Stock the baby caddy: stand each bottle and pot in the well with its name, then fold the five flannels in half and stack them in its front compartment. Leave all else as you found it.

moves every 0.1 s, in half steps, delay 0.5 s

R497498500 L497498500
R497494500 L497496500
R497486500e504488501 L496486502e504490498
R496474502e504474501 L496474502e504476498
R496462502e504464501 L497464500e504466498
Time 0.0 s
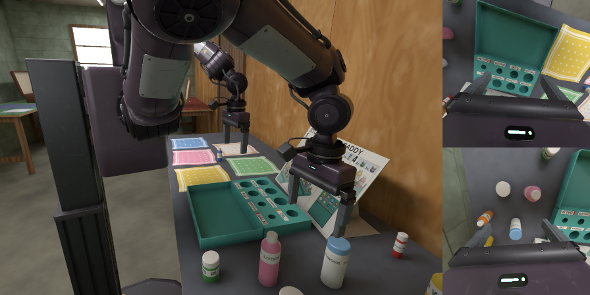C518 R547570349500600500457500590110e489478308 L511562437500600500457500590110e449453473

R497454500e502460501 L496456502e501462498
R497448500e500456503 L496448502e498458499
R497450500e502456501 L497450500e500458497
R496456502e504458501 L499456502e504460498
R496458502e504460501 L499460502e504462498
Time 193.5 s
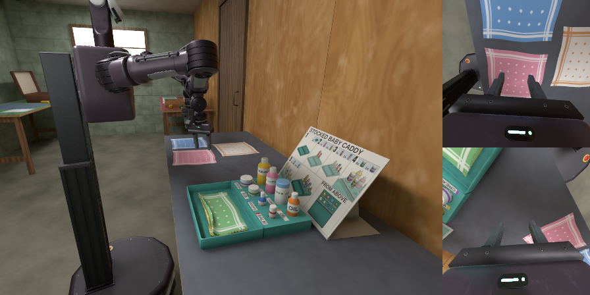C518 R481585496510599511410504544054e481491416 L453583594501600500598499520050e387483613

R526512406507534498500
R523516406507534495500
R522520408506530492500
R522522408505526491500
R520526406503524490500e414528460
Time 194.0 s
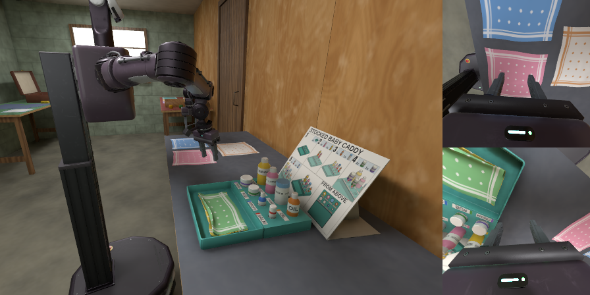C518 R490587470516598513430502572058e464497389 L453583594501600500598499520050e388483613

R516528408503522490500
R514528414505520491500
R512528420505518491500
R508524435502516491500
R505520448501512493500e467506494
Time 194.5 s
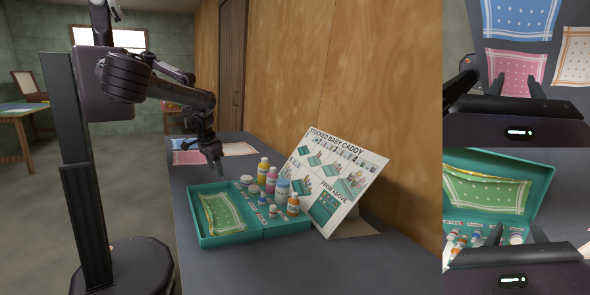C518 R497593444526596513454500589058e439505373 L453583594501600500598499520050e388483613

R503514464501508496500e477510497
R501506476501506496500e484508500
R499502489e497498500
R497500498500502500500e504500501
Re507500501
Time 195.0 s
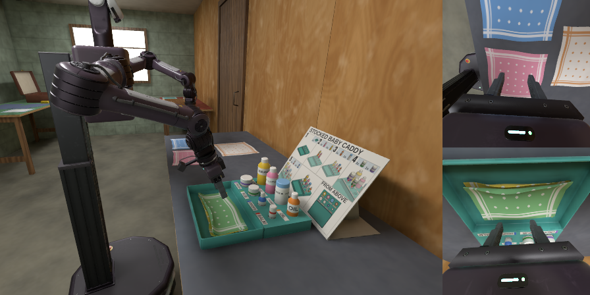C518 R501601423535593511470500595058e422508369 L453582594501600500598499520050e388483613

hold
hold
hold
hold
R498498503
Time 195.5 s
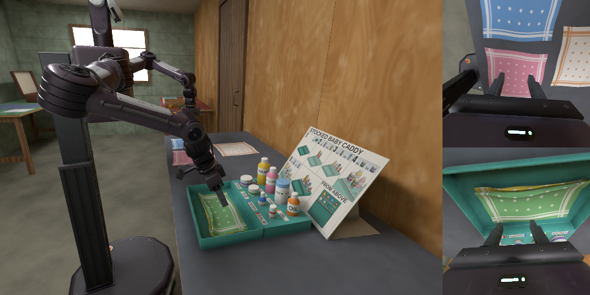C518 R502603418538592510474500597058e420509369 L453582594501600500598499520050e388483613

R496498505
hold
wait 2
R497510500e516492502
R499522502e527482501
R500532500e538478504
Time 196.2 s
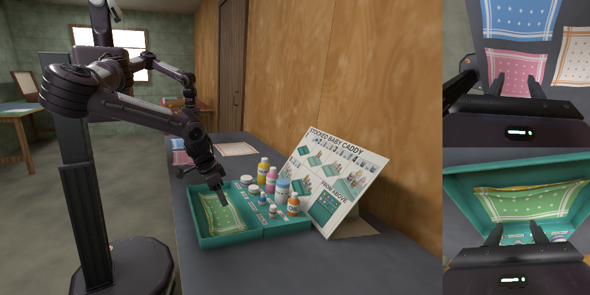C518 R501603419538592510474500596058e420509369 L453583594501600500598499520050e388483613

R502538501e543480506
R499540502e544486509
R497536500e541488509
R493526499
R488514499
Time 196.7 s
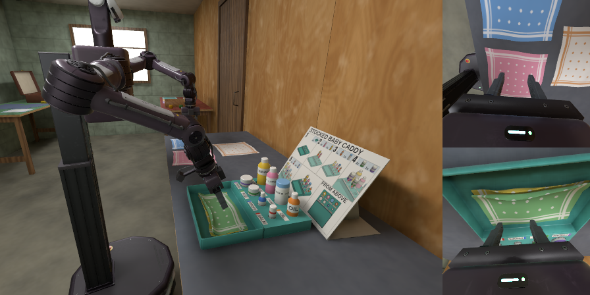C518 R502607419537592510474500596058e425506369 L453582594501600500598499520050e388483613

R482506496
R480502497e500492497
R480500497
R482500496
R482500496
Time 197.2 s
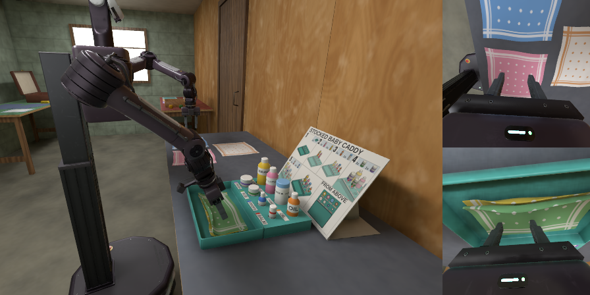C518 R501616419537592510474500597058e432503371 L454583594501600500598499520050e388483613

R482502496
R485502496
R485500496
R484502498e503494502
R484502498e504492501
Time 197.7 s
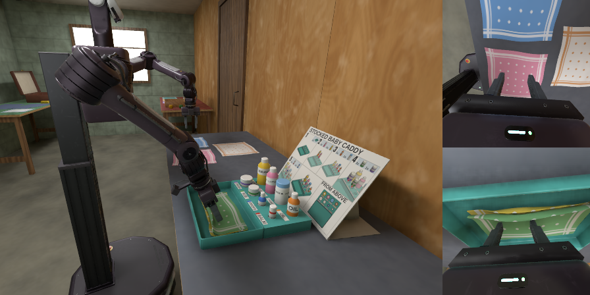C518 R496617417537592510474500597058e430502370 L453583594501600500598499520050e388483613

R487500497e502494501
R487500497
R490500500
hold
hold
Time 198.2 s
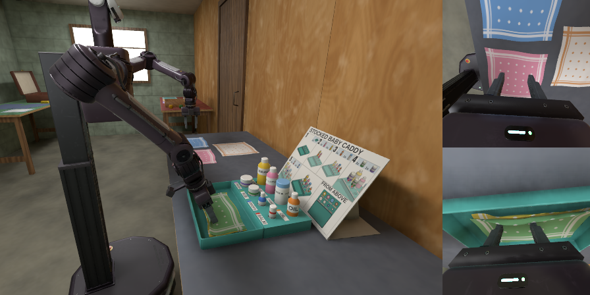C518 R493618416537592510474500596058e428500370 L453583594501600500598499520050e388483613

hold
R502494501
R504488501
R506486502
R503484502
R502482501
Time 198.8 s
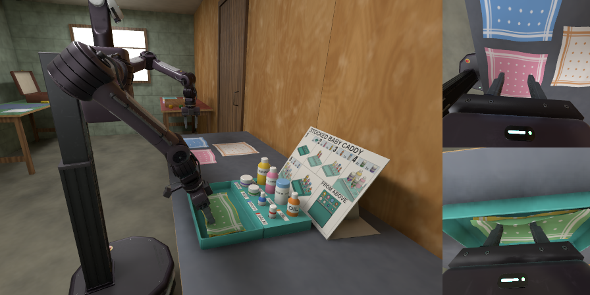C518 R491618416538592510474500597058e428500370 L453583594501600500598499520050e388483613

R500478500
R497474500
R494472501
R494476501
R496480502
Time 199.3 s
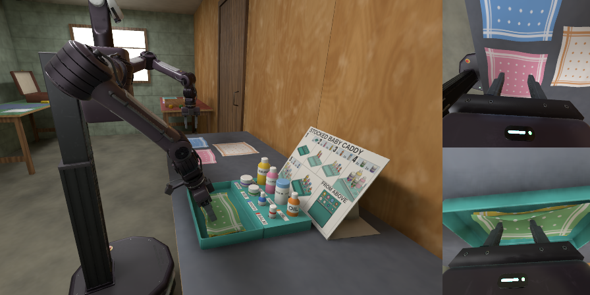C518 R493615416538592510474500597058e426499369 L453583594501600500598499520050e388483613

R497488500
hold
hold
hold
R497500500
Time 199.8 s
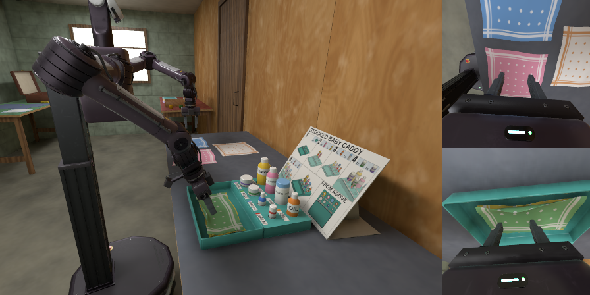C518 R492608416538592510474500597058e421498369 L453583594501600500598499520050e388483613

R497500500499500502500
R497500500500500503497
R497500500500500503500
hold
R498500499499500502500
R498500499499500502500
R497500500499500502500
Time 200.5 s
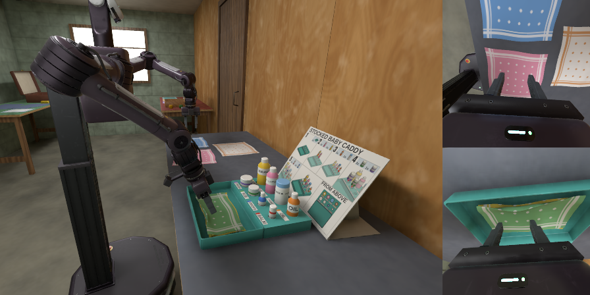C518 R492608416537592510474500596058e422498369 L453583594501600500598499520050e388483613

R497500500499500502500
R497498500499500502500
R497498500499500502496
R497500500500500503500
R498500499500500503495
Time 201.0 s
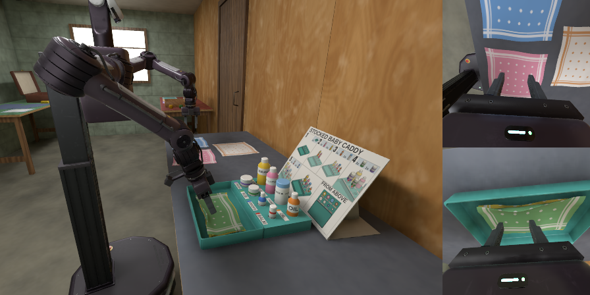C518 R492609416535593510474500596055e423498369 L453583594501600500598499520050e388483613

hold
R499500502499500502500
R496500502
R497500500499500502500
hold
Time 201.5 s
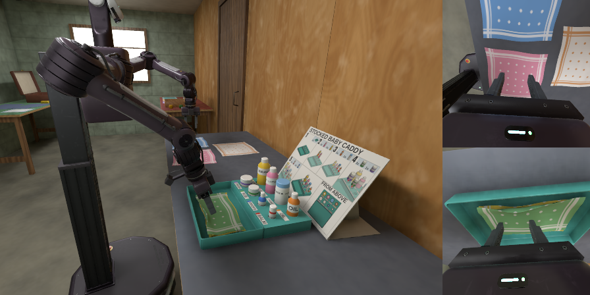C518 R492609416533594509474500596050e424498369 L453583594501600500598499520050e388483613

R497500500500500503497
hold
R497500500499500502500
R497500500499500502495
R497498500499500502497
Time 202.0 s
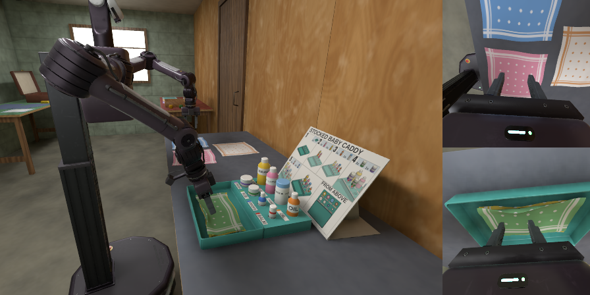C518 R492610416531595508474500596050e425498369 L453583594501600500598499520050e388483613

R497498500
R497500500500500503500
hold
R499500502499500502500
R497500500499500502497
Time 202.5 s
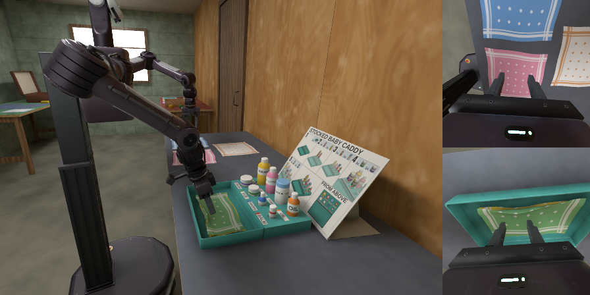C518 R492610416529595508474500596044e426499369 L453583594501600500598499520050e388483613

hold
R497498500499500502500
R497500500
R497500500499500502500
R497500500500500503497
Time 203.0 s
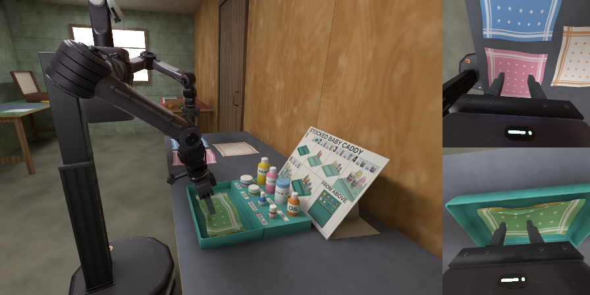C518 R492610416527596508474500596041e427499370 L453583594501600500598499520050e388483613

hold
R497500500499500502500
hold
R497500500499500502500
R497500500500500503500
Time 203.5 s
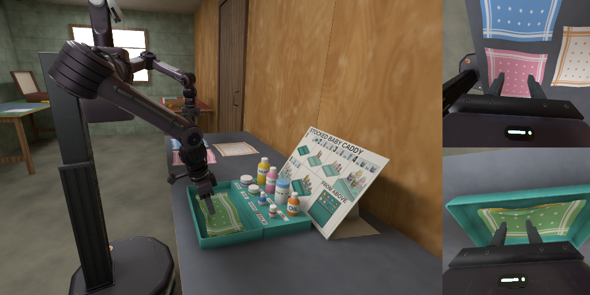C518 R491611416525596507474500596038e428499370 L453583594501600500598499520050e388483613

R497498500500500503497
hold
R497500500499500502495
hold
R497500500499500502500
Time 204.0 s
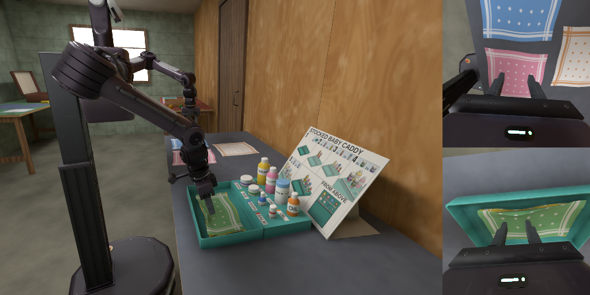C518 R491611416524597506474500596038e429499370 L453583594501600500598499520050e388483613

hold
R497500500500500503500
hold
R497498500499500502497
R497500500499500502500
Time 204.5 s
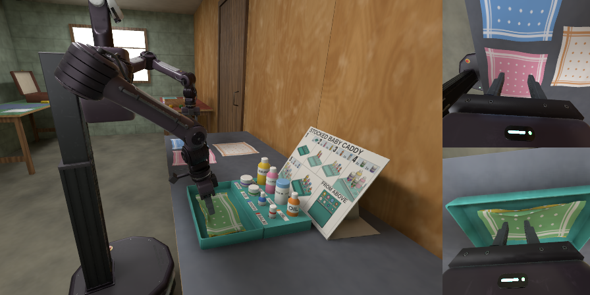C518 R491611416522597506474500596033e430500370 L453583594501600500598499520050e388483613

R497500500499500502496
R497500500499500502500
R498498499499500502500
R498498499
R497500500500500503497
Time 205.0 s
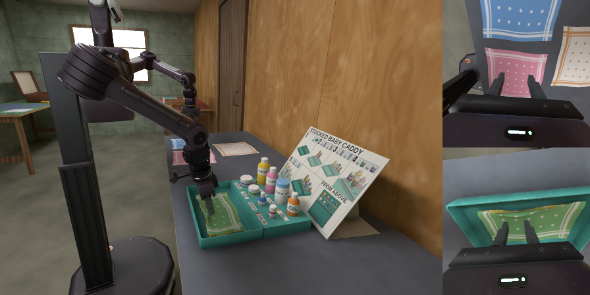C518 R491612416520598506474500597033e432500371 L453583594501600500598499520050e388483613

hold
R499500502499500502500
R499500502499500502500
hold
R497498500499500502500
